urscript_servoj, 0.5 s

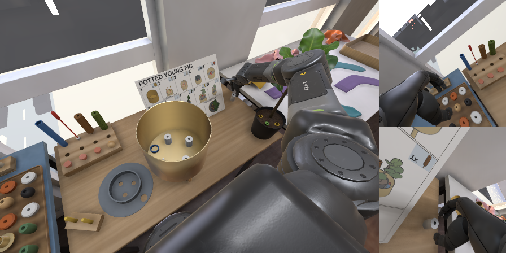R joints 79 63 -122 50 76 -25 39, 480 -688 65, -12 -18 -98, 86 -51 -1, 40, tips 15 20 124, 24 74 125, 7 75 125, -10 40 66, -21 39 59. L joints 119 68 -115 111 73 -60 48, 490 320 323, -1 0 -100, -100 1 1, 46, tips 15 -17 124, 24 -77 126, 7 -77 126, -10 -40 66, -22 -39 59. Torso joints 314. Base. Head -36 52. Camera 66 -46 676, 48 -36 -80, -59 -81 2
servoj([1.3871, 1.1024, -2.1297, 0.8727, 1.3178, -0.4384, 0.6798]) # right
rq_move(149) # right
set_thumb([0.015, 0.020, 0.124]) # right
set_index([0.024, 0.074, 0.125]) # right
set_middle([0.007, 0.075, 0.125]) # right
set_ring([-0.010, 0.040, 0.066]) # right
set_little([-0.021, 0.039, 0.059]) # right
servoj([2.0782, 1.1901, -2.0048, 1.9446, 1.2827, -1.0546, 0.8308]) # left
rq_move(134) # left
set_thumb([0.015, -0.017, 0.124]) # left
set_index([0.024, -0.077, 0.126]) # left
set_middle([0.007, -0.077, 0.126]) # left
set_ring([-0.010, -0.040, 0.066]) # left
set_little([-0.022, -0.039, 0.059]) # left
set_torso([0.314])
set_base([0.000, 0.000, 0.0000])
set_head([-0.6290, 0.9035])

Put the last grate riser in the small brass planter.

servoj([1.3646, 1.0869, -2.1276, 0.8519, 1.3132, -0.4134, 0.6882]) # right
set_little([-0.021, 0.039, 0.060]) # right
rq_move(135) # left
set_little([-0.021, -0.039, 0.059]) # left
set_base([0.000, 0.000, 0.0001])
set_head([-0.6274, 0.9035])
